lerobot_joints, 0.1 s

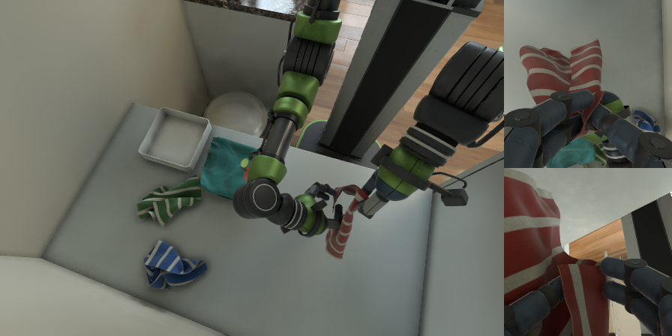R joints -4 21 72 61 -96 152, 490 -29 191, -64 42 -64, -54 -84 0, 20, tips 0 -18 143, 12 19 145, -12 19 145. L joints -30 14 125 -13 -88 -168, 527 3 363, 20 -5 -98, 95 -22 21, 0, tips 0 6 146, 12 -4 146, -12 -3 147. Torso joints 768. Base. Camera 709 -109 831, -32 -20 -93, -43 90 -5
{"right_j1.pos": -4.4, "right_j2.pos": 21.1, "right_j3.pos": 72.3, "right_j4.pos": 60.7, "right_j5.pos": -95.9, "right_j6.pos": 152.0, "right_grip.pos": 16, "right_thumb_x.pos": 0.0, "right_thumb_y.pos": -17.9, "right_thumb_z.pos": 143.2, "right_index_x.pos": 11.5, "right_index_y.pos": 18.9, "right_index_z.pos": 145.3, "right_middle_x.pos": -11.5, "right_middle_y.pos": 19.3, "right_middle_z.pos": 145.3, "left_j1.pos": -30.0, "left_j2.pos": 14.0, "left_j3.pos": 124.7, "left_j4.pos": -13.3, "left_j5.pos": -87.7, "left_j6.pos": -168.5, "left_grip.pos": 0, "left_thumb_x.pos": 0.0, "left_thumb_y.pos": 5.8, "left_thumb_z.pos": 146.3, "left_index_x.pos": 11.5, "left_index_y.pos": -3.8, "left_index_z.pos": 146.3, "left_middle_x.pos": -11.5, "left_middle_y.pos": -3.3, "left_middle_z.pos": 146.8, "t1.pos": 768.0, "forward.pos": 0.0, "left.pos": 0.0, "turn_left.pos": 0.0}

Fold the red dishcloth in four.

{"right_j1.pos": -4.4, "right_j2.pos": 21.1, "right_j3.pos": 72.3, "right_j4.pos": 60.7, "right_j5.pos": -96.0, "right_j6.pos": 152.1, "right_grip.pos": 16, "right_thumb_x.pos": 0.0, "right_thumb_y.pos": -19.0, "right_thumb_z.pos": 144.0, "right_index_x.pos": 11.5, "right_index_y.pos": 18.7, "right_index_z.pos": 145.2, "right_middle_x.pos": -11.5, "right_middle_y.pos": 19.1, "right_middle_z.pos": 145.2, "left_j1.pos": -30.0, "left_j2.pos": 14.0, "left_j3.pos": 124.7, "left_j4.pos": -13.3, "left_j5.pos": -87.6, "left_j6.pos": -168.5, "left_grip.pos": 0, "left_thumb_x.pos": 0.0, "left_thumb_y.pos": -24.9, "left_thumb_z.pos": 126.3, "left_index_x.pos": 11.5, "left_index_y.pos": 19.8, "left_index_z.pos": 133.6, "left_middle_x.pos": -11.5, "left_middle_y.pos": 19.8, "left_middle_z.pos": 133.5, "t1.pos": 768.1, "forward.pos": 0.2, "left.pos": 0.0, "turn_left.pos": 0.0}
